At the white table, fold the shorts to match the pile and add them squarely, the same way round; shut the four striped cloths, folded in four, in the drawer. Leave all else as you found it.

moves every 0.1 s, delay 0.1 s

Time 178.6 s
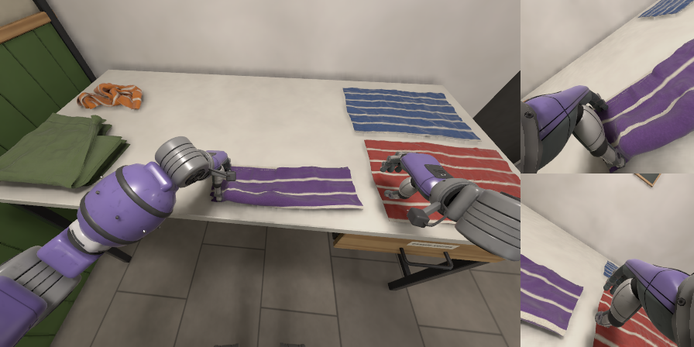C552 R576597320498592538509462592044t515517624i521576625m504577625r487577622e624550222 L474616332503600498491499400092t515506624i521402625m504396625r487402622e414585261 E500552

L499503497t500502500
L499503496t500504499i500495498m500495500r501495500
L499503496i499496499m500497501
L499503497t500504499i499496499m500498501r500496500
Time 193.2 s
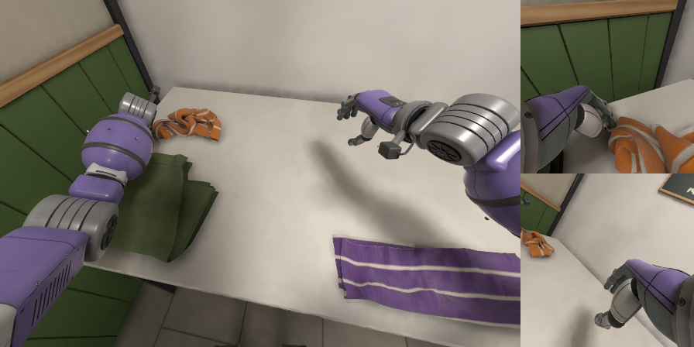C552 R551576342489591541477458588049t515515624i521579625m504579625r487579622e614562250 L406614383508589544598502479000t516437612i523455620m505448622r488445622e428576281 E500552

Li498510496
Li500512494r500502500
Lt507490494i499513494m502508497r500502500
Lt505490493r500502500
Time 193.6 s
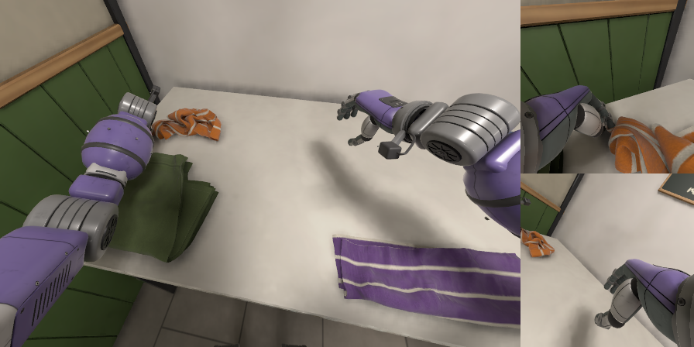C552 R551576342489591541477458588049t515515624i521579625m504579625r487579622e614562250 L406614383508589544598502479000t514436613i522454621m503448623r488447621e428576281 E500552

Lt505489493m501508496
Lr500501500
L500498500m501508496
L500494498
L499488496t505491494i498511494m501507497e492500497
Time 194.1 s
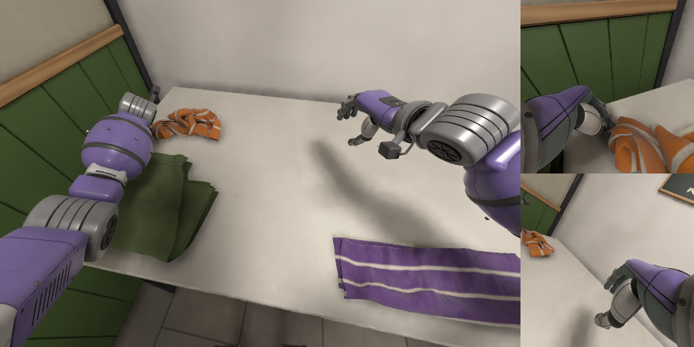C552 R551576342489591541477458588049t515515624i521579625m504579625r487579622e614562250 L406613383508589544598501479000t514436613i522454621m504448623r488449621e428576280 E500552

L498483495t504497499i498507497m501505498
L498480494t503504503i499503499m501503499
L499479494t503507504i499502499m501503499
L499481494t503506504i499503499r500501500
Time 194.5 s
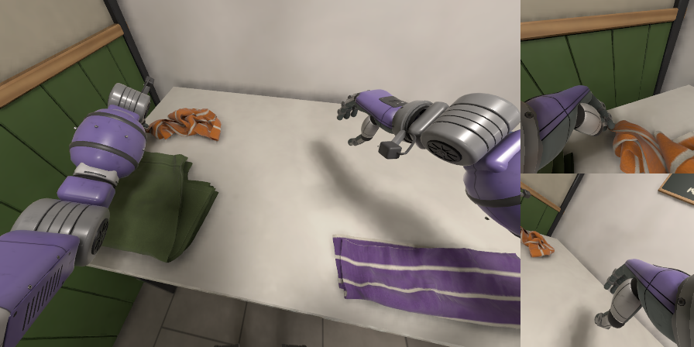C552 R551575342489591541477458588049t515515624i521579625m504579625r487579622e614562250 L405606380508589545598502479000t514437614i521453622m504447624r488450621e425576279 E500552

L499485496
L499492497
L500497499
Lt503502502i499506497m501504498
